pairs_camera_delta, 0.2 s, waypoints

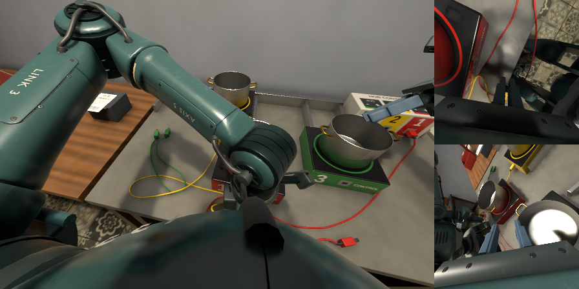R 342 -63 356, -76 39 52, 50 -17 85, 34. L 57 156 347, 1 68 73, -8 73 -68, 7. Base. Head 11 49. Camera 443, 0 -66 -75

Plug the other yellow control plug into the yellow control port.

R: position x=-1 y=-4 z=-5 rotation rx=+0.0 ry=+0.0 rz=-0.1 | L: position x=-54 y=-12 z=+14 rotation rx=-5.4 ry=-3.2 rz=-5.5 grip=-7 | base forward=+0 left=+0 turn_left=+0.0
